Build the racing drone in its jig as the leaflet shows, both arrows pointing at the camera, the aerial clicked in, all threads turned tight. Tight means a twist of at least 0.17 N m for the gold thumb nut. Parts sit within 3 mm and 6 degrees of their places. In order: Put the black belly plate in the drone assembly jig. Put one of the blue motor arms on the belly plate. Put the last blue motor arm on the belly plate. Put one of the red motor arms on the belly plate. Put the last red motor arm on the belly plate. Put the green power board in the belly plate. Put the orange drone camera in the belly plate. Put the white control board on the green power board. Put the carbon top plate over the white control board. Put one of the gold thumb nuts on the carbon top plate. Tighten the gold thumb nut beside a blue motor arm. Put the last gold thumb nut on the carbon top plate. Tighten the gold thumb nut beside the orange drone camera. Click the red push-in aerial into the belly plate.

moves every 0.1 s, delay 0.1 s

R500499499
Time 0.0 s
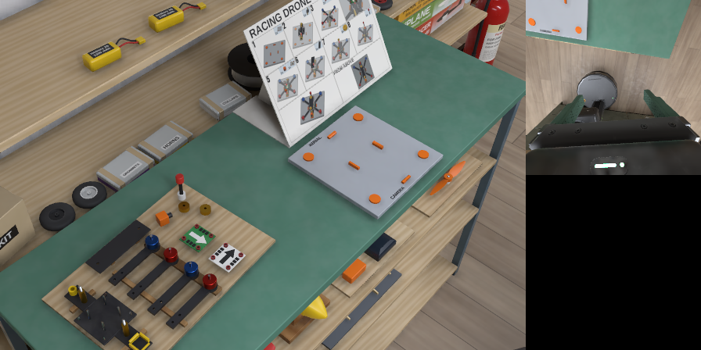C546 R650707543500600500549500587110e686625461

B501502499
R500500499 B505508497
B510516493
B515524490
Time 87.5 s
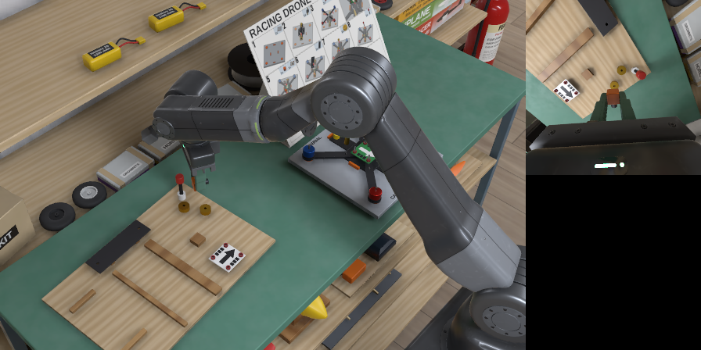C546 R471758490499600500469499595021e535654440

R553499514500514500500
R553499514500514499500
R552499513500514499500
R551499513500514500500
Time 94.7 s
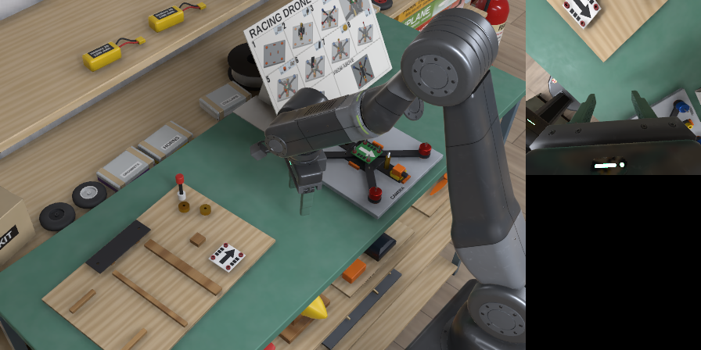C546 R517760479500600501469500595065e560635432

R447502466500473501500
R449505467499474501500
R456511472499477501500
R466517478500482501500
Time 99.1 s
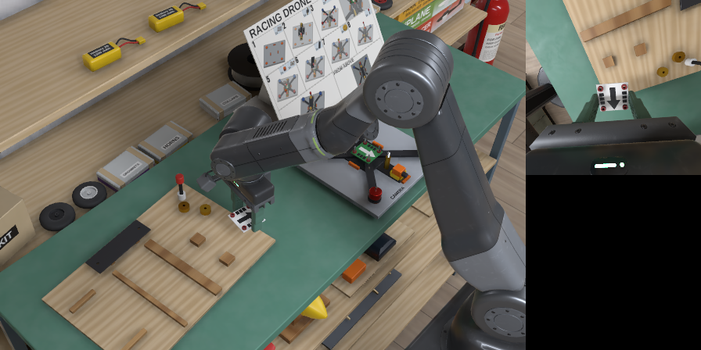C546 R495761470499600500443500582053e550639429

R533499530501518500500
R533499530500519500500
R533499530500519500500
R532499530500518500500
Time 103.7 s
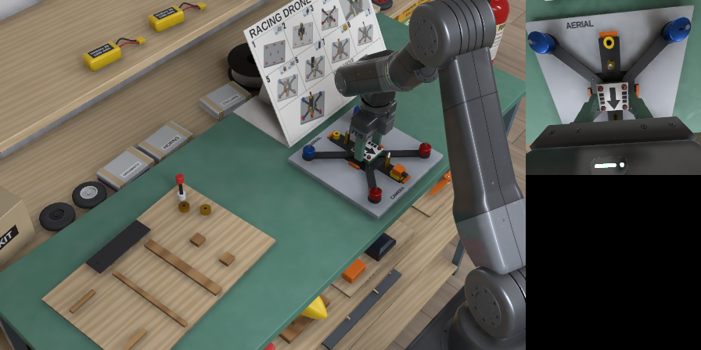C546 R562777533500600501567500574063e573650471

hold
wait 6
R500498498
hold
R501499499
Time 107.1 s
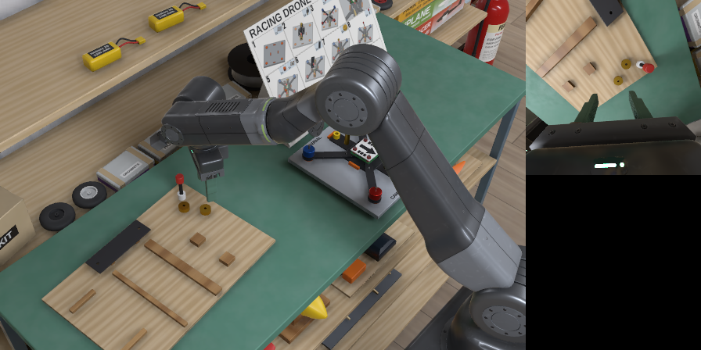C546 R470760487500600501463500593056e533654438

R451499474500482500500
R452500475500483501500
R452502475500483501500
R453505475500483501500
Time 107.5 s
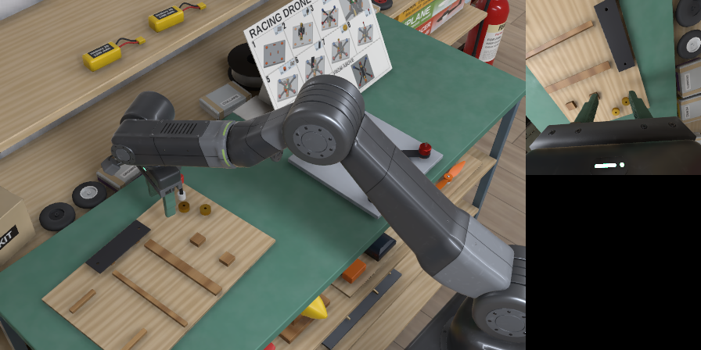C546 R448760476500600501440500580056e522665433

R458512477499484500500
R466518482499487500500
R480522490500492501500
R493521496500496501500
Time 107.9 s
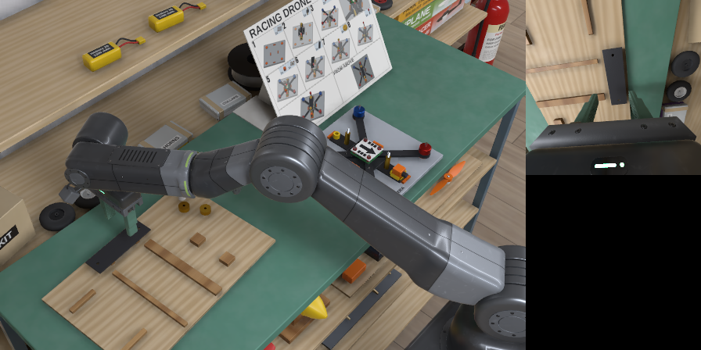C546 R429765467501600500423501564056e510681429

R500512499500499501500
hold
hold
hold
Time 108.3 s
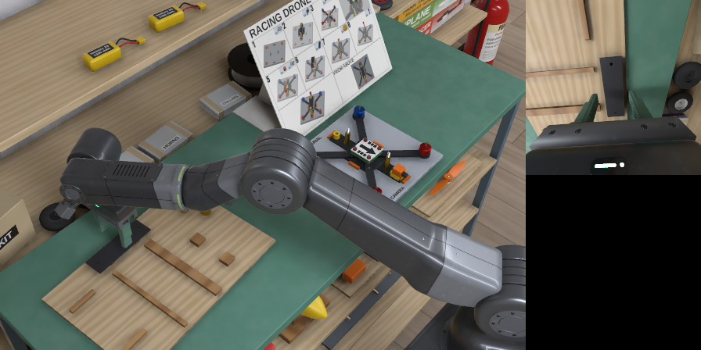C546 R427772466500600500421500561056e508685429

hold
hold
R502499501
R503499501
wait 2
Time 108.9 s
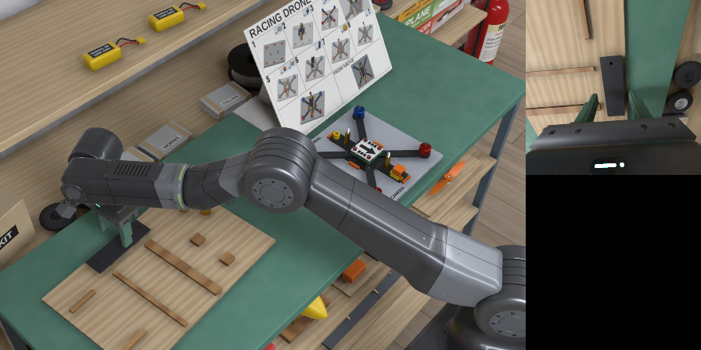C546 R427771466500600500421500561056e508684429

hold
R501510501
R502520502
R502523502
R502518501
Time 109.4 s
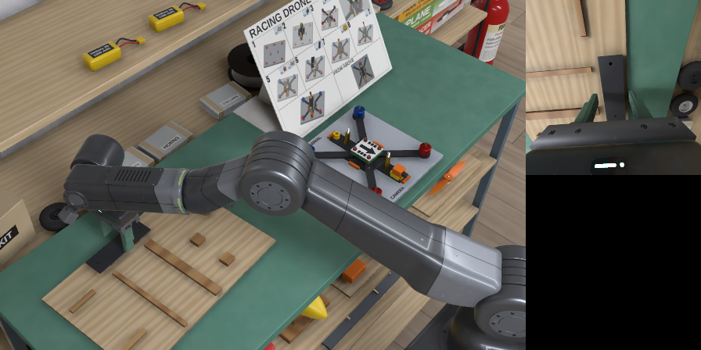C546 R427777466500600500421500561056e507686429

R502511500
R501503500
hold
R501499500500500500460
R501499500500500500460
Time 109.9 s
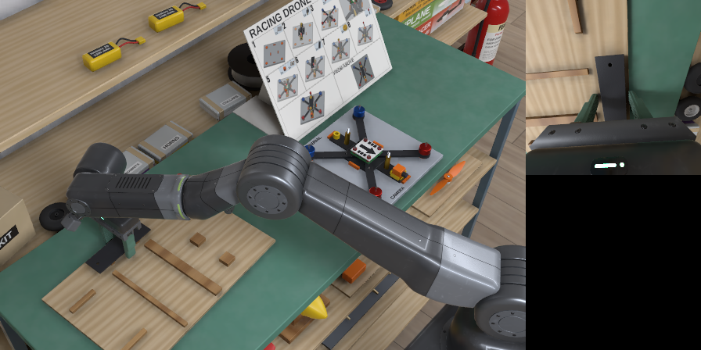C546 R427782466500600500421500561056e506689430

R501499500500500500460
hold
R502498500500500501460
R502498500500500501490
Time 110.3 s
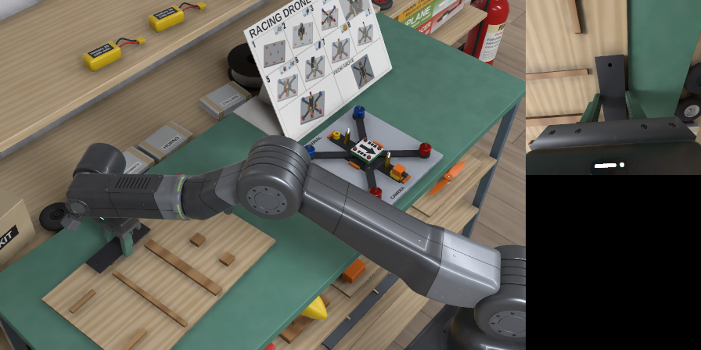C546 R427782466500600500421500561043e506689430

R501499500500500500490
R501499500500500500490
hold
hold
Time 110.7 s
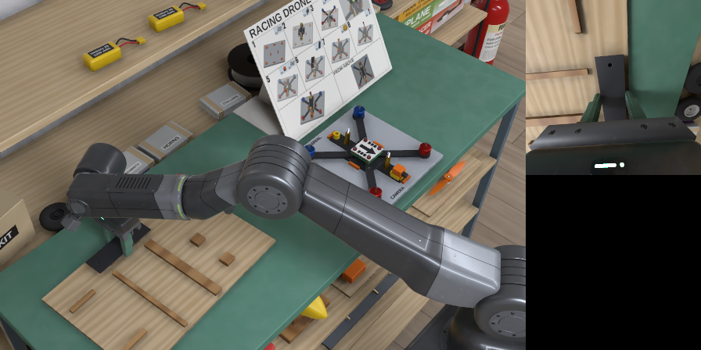C546 R427782466500600500421500561043e506689430

hold
hold
R501485500
R503470501500501500500
R510458505500505500500
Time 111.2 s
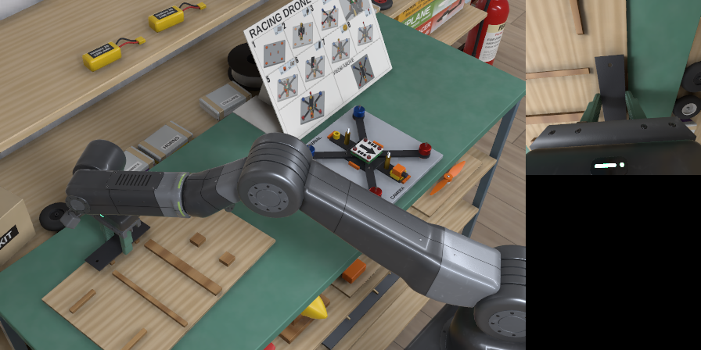C546 R427778467499600500421499561043e506688430

R520457509500510500500
R533465516500515500500
R545477522500517499500
R550489525500517500500
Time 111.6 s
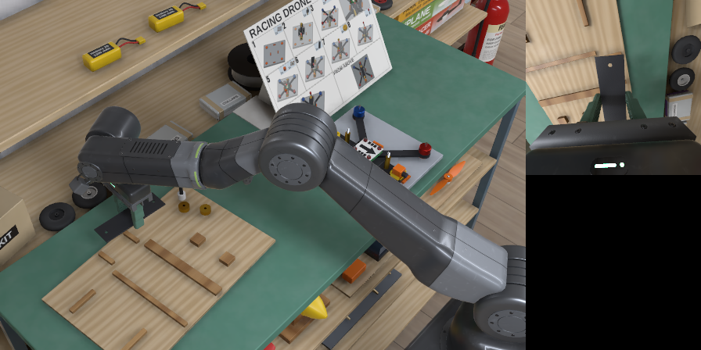C546 R438762472499600500433499574043e514674431

R551495525500517500500
R551498525500518499500
R551499526500518499500
R551499526500517500500
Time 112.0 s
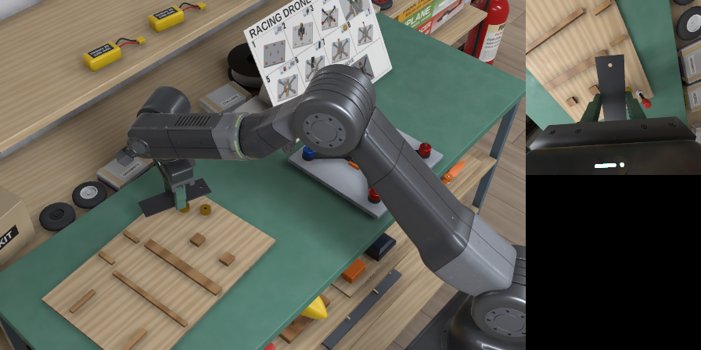C546 R459760482500600500455500589043e527660436

R551499525500517500500
R551499525500517500500
R551499526500517500500
R551499525500518499500
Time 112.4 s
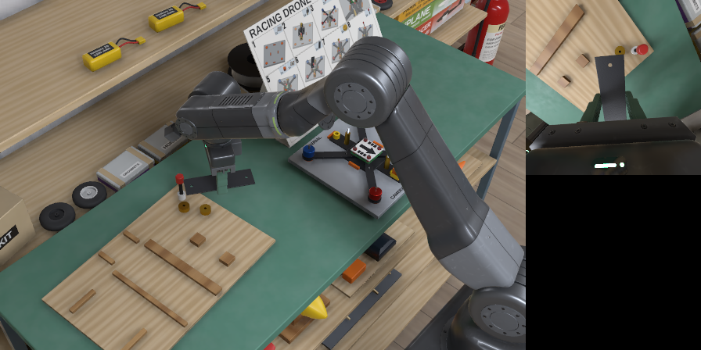C546 R482760493499600500479500598043e538651441

R551499525500518499500
R551499525500517500500
R551498525500517500500
R551499525500517500500
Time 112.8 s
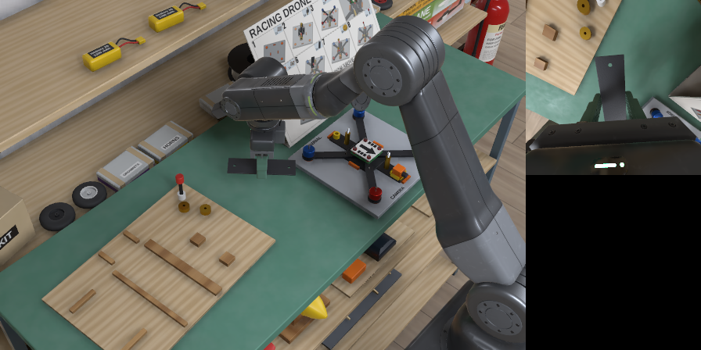C546 R504760504499600500506500600043e549646446

R550499525501517499500
R550499525501518499500
R550499525500518500500
R551500525500517500500
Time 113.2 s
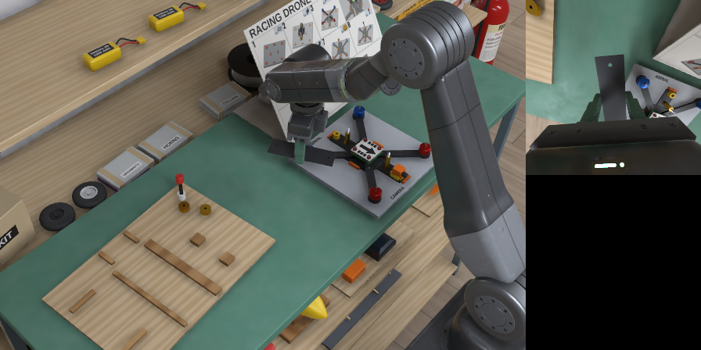C546 R525760515500600501532500595043e559643451

R551500525500517499500
R550499525500517499500
R549500524500517500500
R546503522501515500500
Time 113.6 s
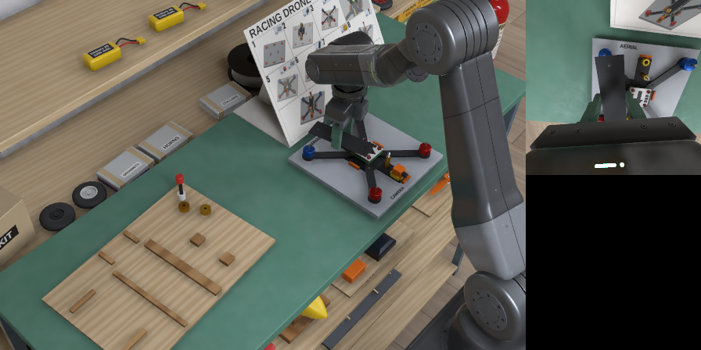C546 R547760526500600500555500583043e569642458

R540506519501512499500
R526512512500508499500
R511517505
R503512501
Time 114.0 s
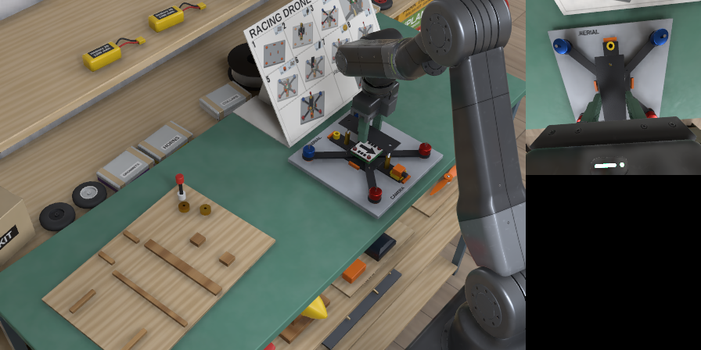C546 R562765534500600500568500573043e575644464

R501503499501500500500
R500498498
hold
hold
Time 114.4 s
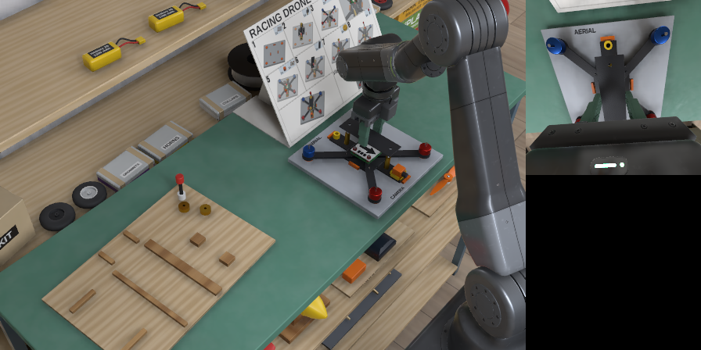C546 R562767534500600501568499573043e575645466

hold
hold
R499500498
hold
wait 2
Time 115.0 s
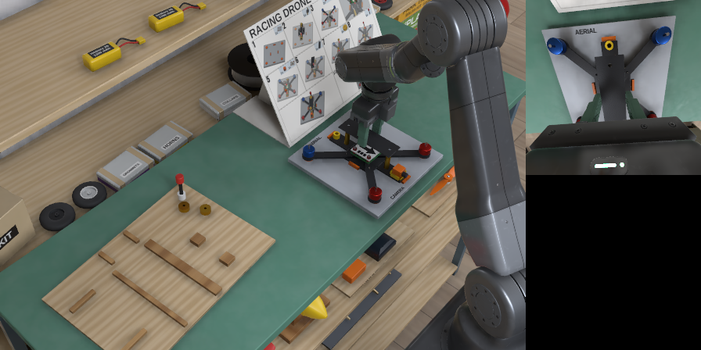C546 R562767533500600501568499573043e575646466

R500500499
R500502498
R500504498
R501504498
R501504499
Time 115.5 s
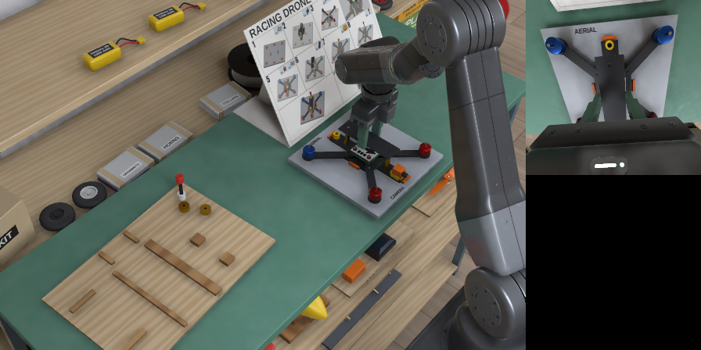C546 R562768533500600501568499573043e574646466

R500504499
R500504499
R500505499
R500505499
